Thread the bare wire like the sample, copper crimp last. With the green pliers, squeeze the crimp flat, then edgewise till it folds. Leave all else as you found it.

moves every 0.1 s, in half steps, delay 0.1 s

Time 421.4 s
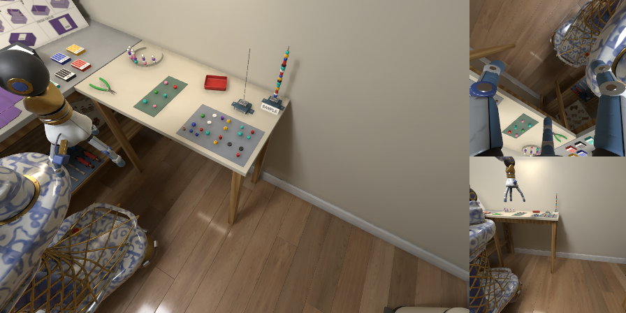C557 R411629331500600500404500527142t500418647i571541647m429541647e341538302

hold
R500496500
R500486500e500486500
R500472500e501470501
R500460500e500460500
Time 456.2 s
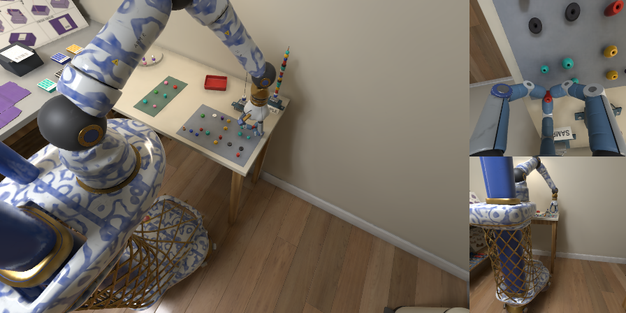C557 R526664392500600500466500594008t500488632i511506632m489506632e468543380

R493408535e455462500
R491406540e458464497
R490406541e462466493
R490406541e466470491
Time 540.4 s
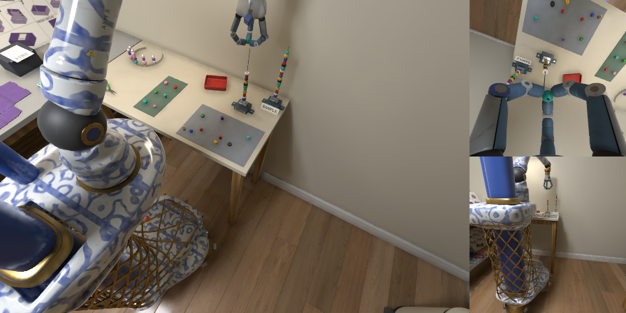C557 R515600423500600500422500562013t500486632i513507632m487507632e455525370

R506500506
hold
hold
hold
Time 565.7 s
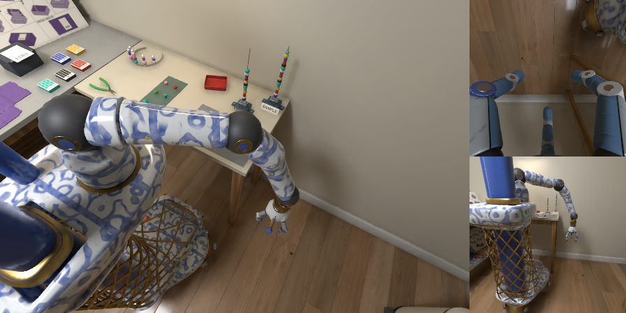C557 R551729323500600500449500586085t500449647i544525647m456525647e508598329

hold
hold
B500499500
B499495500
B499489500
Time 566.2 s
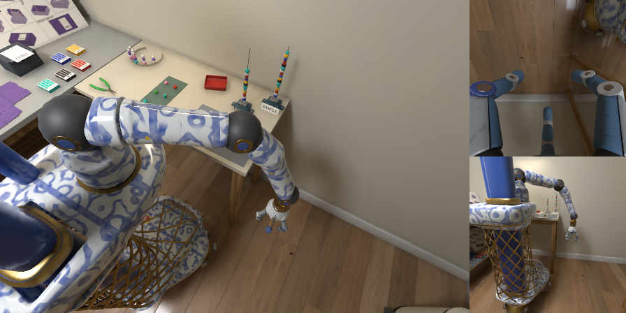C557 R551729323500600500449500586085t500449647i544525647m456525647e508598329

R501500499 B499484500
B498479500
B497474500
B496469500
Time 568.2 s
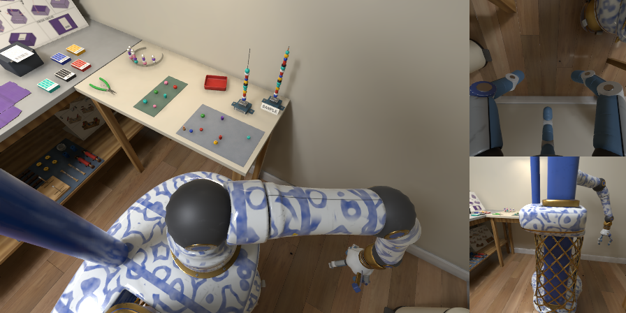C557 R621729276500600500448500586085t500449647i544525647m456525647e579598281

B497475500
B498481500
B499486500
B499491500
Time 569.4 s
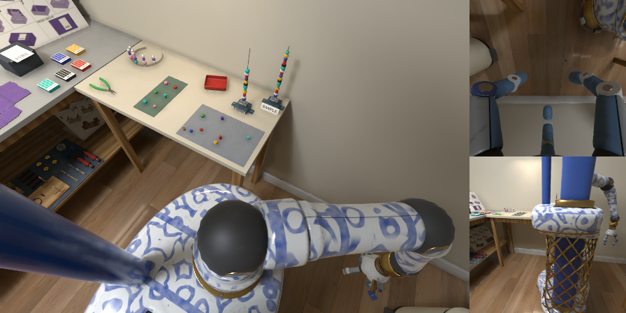C557 R629729274500600500448500586071t500457645i538522644m462522645e588597278

R464500580t500503499i496498499m504498499
R463498585t500502499i499499500m501499500
R460500587t500504497i496498497m504498497
R461500586
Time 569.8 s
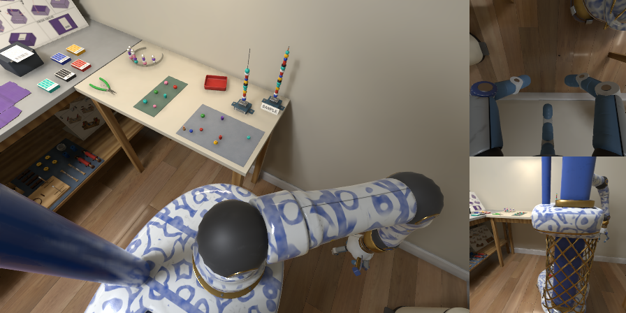C557 R620729292500600500448500586060t500462642i533519642m467519642e586593290

R465500579
R468500570
R474500554t500499500i501501500m499501500
R484498535t500500499i499500499m501500499
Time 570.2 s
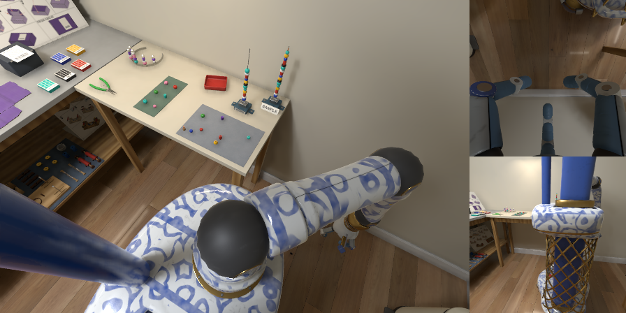C557 R612729308500600500448500586057t500463641i531518641m469518641e582592302

R493500518i499499499
Rt500499499i501500499m499501499
R500500500
hold
Ri501501500
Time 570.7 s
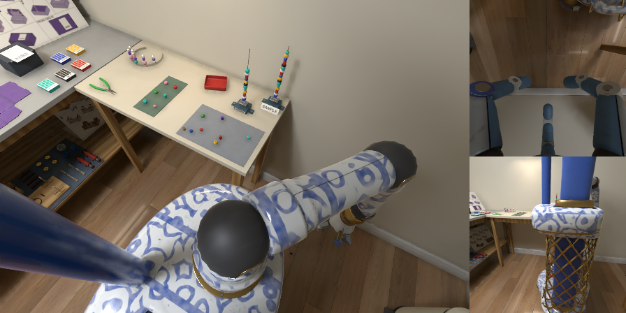C557 R611729312500600500448500586059t500462640i532518640m468519640e580592306

R500502500
R500508500e499510504
R500516500e499518504
R500522500e499520501
R500526500e500526500
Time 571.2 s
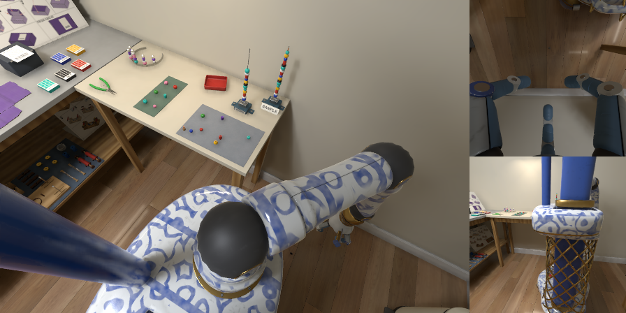C557 R611732312500600500448500586060t500462640i532519640m468519640e580595306

R500534500e499534501
R500540500e499540501
R500546500e500546500
R501546499e501546499
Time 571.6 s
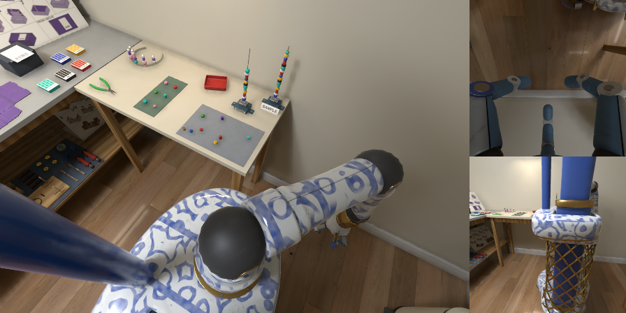C557 R611739312500600500448500585060t500462640i532519640m468519640e580601307

R501546499e501546499
R500544500e500544500
R500542500e500542500
R500544500e500544500
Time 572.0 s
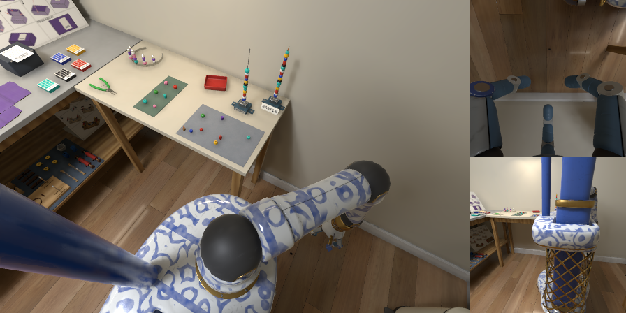C557 R611750312500600500448500586060t500462640i532519640m467519640e580612306

R500544500e500544500
R500544500e500544500
R500544500e500544500
R500544500e500544500
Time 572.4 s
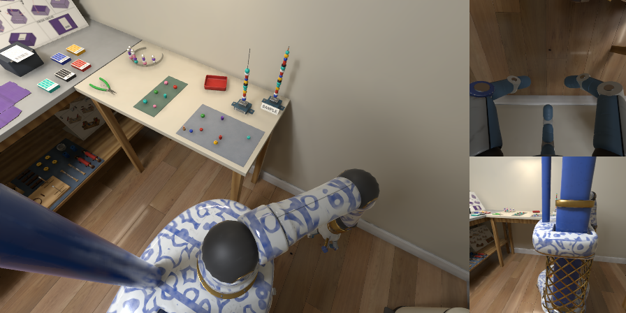C557 R611761312500600500448500586060t500462640i532519640m468519640e580624306

R500544500e500544500
R500544500e500544500
R500546500e500546500
R500546500e500546500
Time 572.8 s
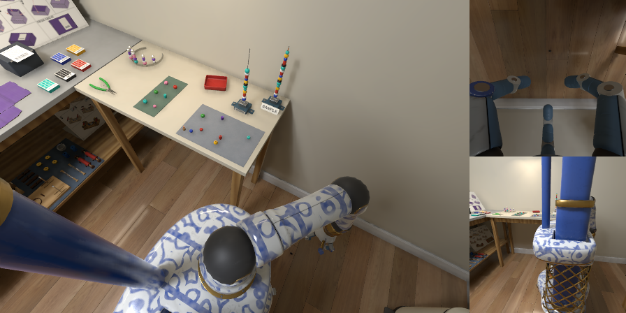C557 R611771312500600500448500586060t500462640i532519640m468519640e580634306

R500542500e500542500
R500542500e500542500
R500544500e500544500
R500546500e500546500
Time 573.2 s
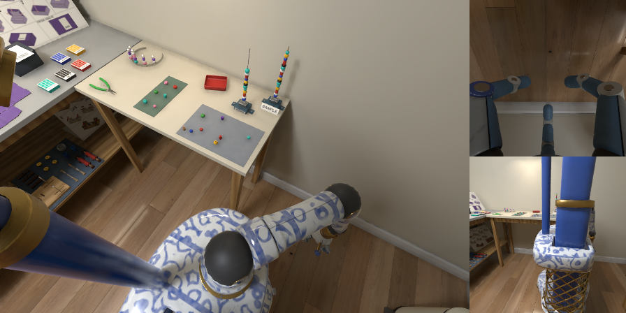C557 R611781312500600500448500586060t500462640i532519640m468519640e580644306

R500546500e500546500
R500546500e500546500
R500542500e500542500
R499542499e500542500
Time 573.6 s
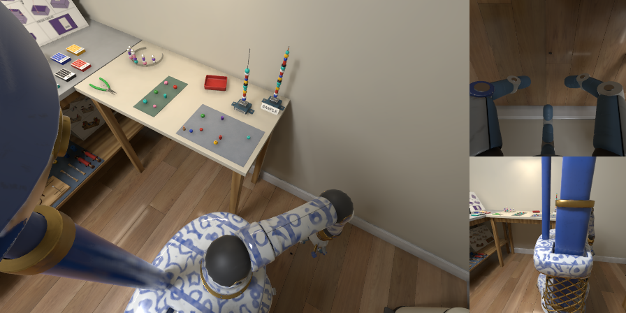C557 R611791312500600500448500586060t500462640i532519640m468519640e580654306

R500544500e500544500
R500544500e500544500
R500542500e500542500
R500544500e500544500
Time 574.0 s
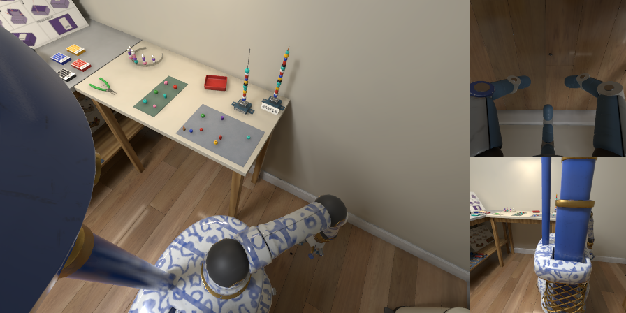C557 R611800312500600500448500585060t500462640i532519640m468519640e580664306

R500546500e500546500
R500546500e500546500
R500542500e500542500
R500544500e500542500
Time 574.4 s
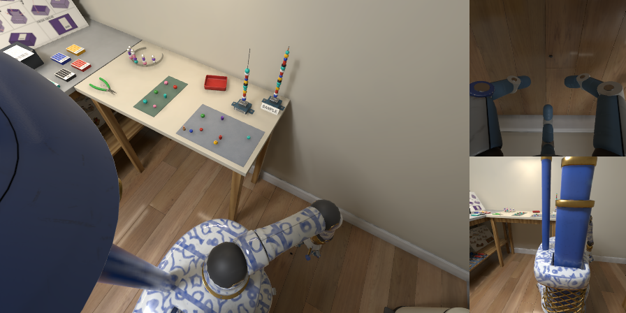C557 R611809312500600500448500586060t500462640i532519640m468519640e580671306

R500544500e500544500
R500546500e500546500
R500544500e500544500
R500540500e500540500
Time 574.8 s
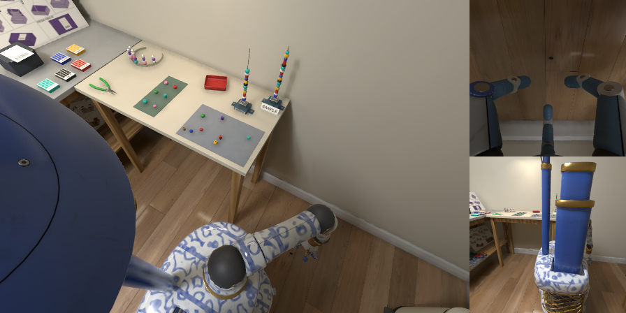C557 R611819312500600500448500586060t500462640i532519640m468519640e580681306

R500534500e500534500
R500530500e500530500
R500524500e500524500
R500516500e500516500
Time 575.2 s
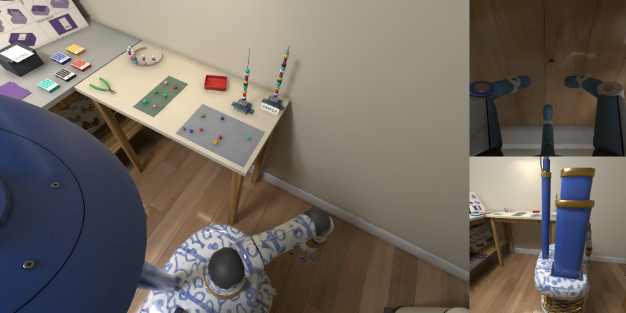C557 R611828312500600500448500586060t500462640i532519640m468519640e580690306

R500510500
hold
hold
hold
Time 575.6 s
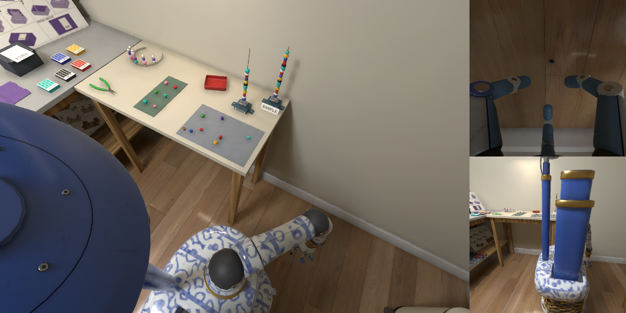C557 R611829312500600500448500586060t500462640i532519640m468519640e580691306

hold
R500506500e500506500
R500518500e500518500
R500532500e500532500
R500542500e500542500
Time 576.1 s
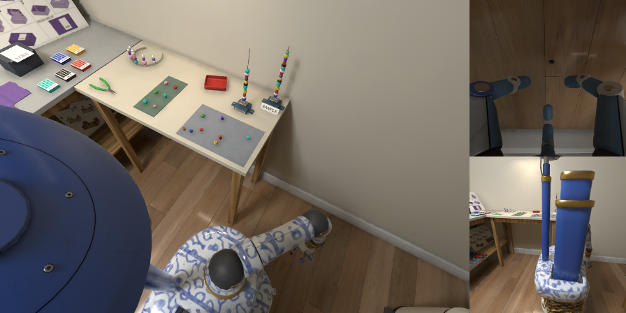C557 R611831312500600500448500586060t500462640i532519640m467519640e580693306

R500552500e500552500
R500556500e500558500
R500552500e500552500
R500544500e500544500
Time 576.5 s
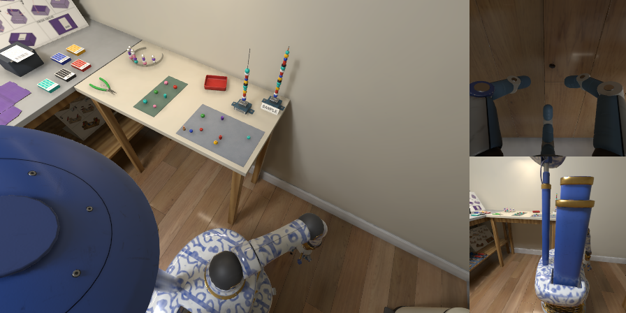C557 R611844312500600500448500586060t500462640i532519640m467519640e580707306

R500544500e500542500
R500544500e500544500
R500542500e500540500
R500532500e500530503
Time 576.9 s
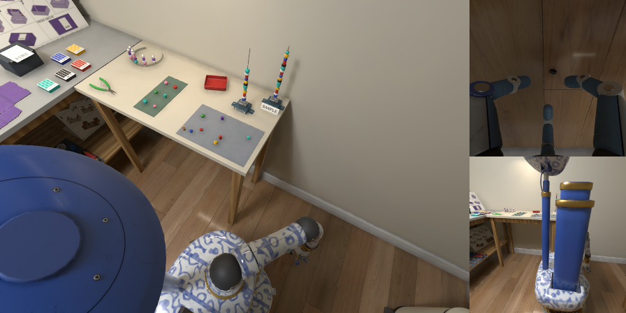C557 R611852312500600500448500586060t500462640i532519640m467519640e580715306

R500516500
hold
hold
hold
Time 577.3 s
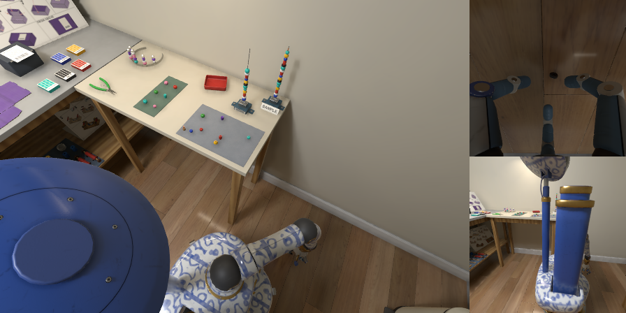C557 R611856312500600500448500585060t500462640i532519640m467519640e580719307

hold
R497508500500506500500t500502498i498499497m502498497
R493514501500512500500t500508493i493496493m507496493
R489518500500518500500t500512493i490494493m510494493
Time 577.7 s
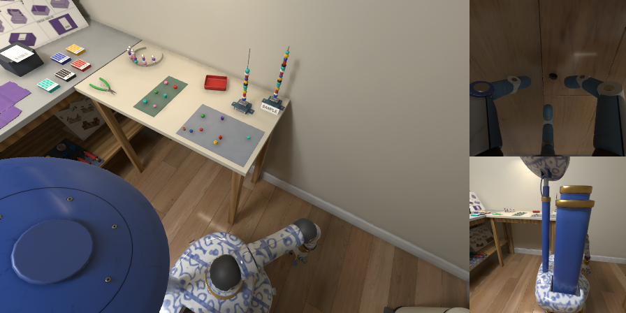C557 R610858312500600500451500587057t500463639i531518638m469518638e580719307

R487518501501522499500i491494495m509495495
R489516503501518499500i493496498m507496498
R492514500500512500500t500502500
R496508501500506500500t500502500i498499500
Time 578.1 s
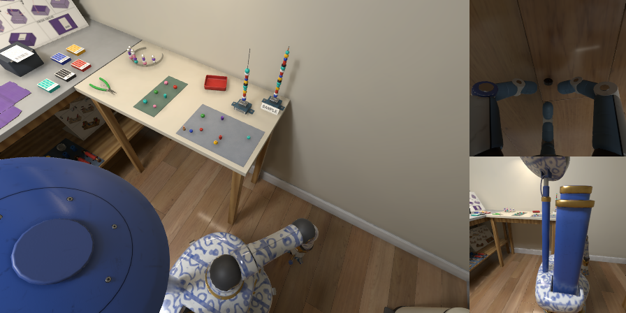C557 R608861312500600500463500593034t500474632i521512632m479512632e579722307

Rt500501501m500499500
Rt500494502i498499499m502499499
Rt500502500i500500501m500500501
Ri500500501
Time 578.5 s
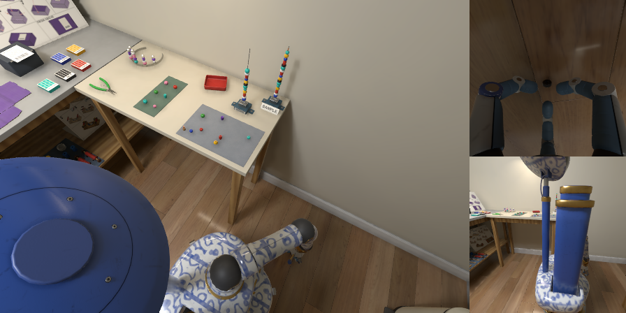C557 R607862312500600500465500594033t500472634i519511632m481511632e579723308

Ri501500501m499500501
hold
hold
R497508494500498500500t500501499i499500499m501500499
R494516489500496500500i497499498m503499498
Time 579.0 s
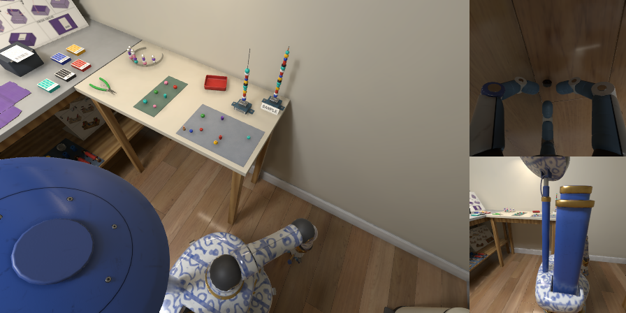C557 R607862312500600500465500593030t500477633i520511633m480511633e579724307

R494522491t500502500i497499500m502499500
R497524497500498500500t500501500i499499500m501499500
R499522499i499499500m501499500
R500518500
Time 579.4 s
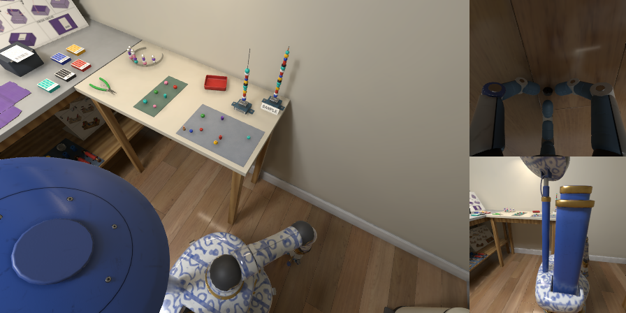C557 R607866310500600500463500593026t500478632i518510632m482510632e579727306

R500510500t500501499i498499499m502499499
Rt500502500i499500500m501500500
Rt500501500i498499500m502499500
R500500500t500501500i499499500
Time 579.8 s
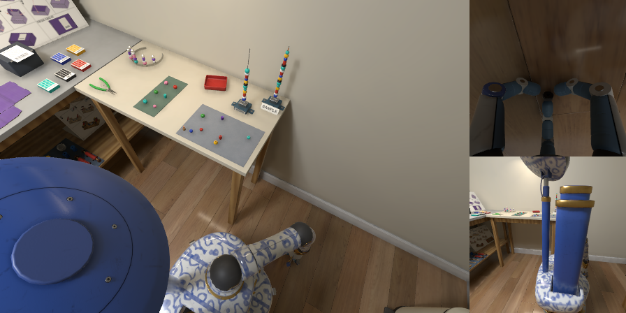C557 R607869310500600500462500593023t500480632i516510632m483510632e579730306

Rm501500500
Rt500501501i501500501m499500501
hold
R500502500
R500504500
hold
